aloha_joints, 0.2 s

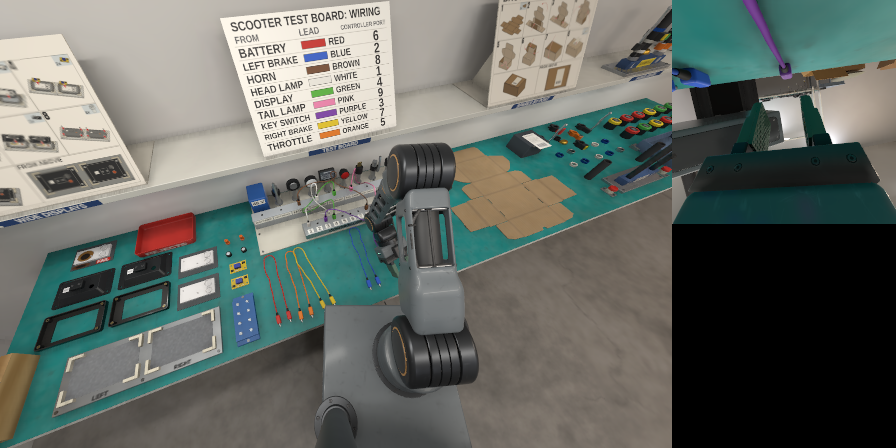R joints -4 50 115 -24 69 -7, 314 -52 859, -69 -43 -58, 52 -85 0, 40. Torso joints 543. Base. Head 0 55. Camera 12 167 1559, 57 0 -82, 0 -100 0
[-0.073, 0.865, 2.007, -0.415, 1.197, -0.128, 0.42, 0.543, 0.000, 0.000, 0.000, 0.000, 0.961]

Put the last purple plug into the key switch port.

[-0.066, 0.881, 1.996, -0.407, 1.195, -0.131, 0.42, 0.543, 0.000, 0.000, 0.000, -0.002, 0.959]
